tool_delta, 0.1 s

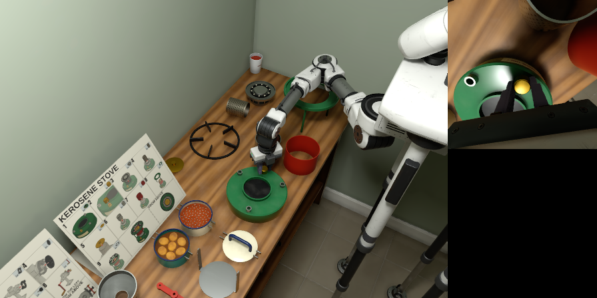R 150 1168 960, 0 100 0, 93 0 36, 29. Base. Camera 2042, 0 74 67, 100 1 0

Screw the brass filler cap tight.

R502501502500500562471 B500500500
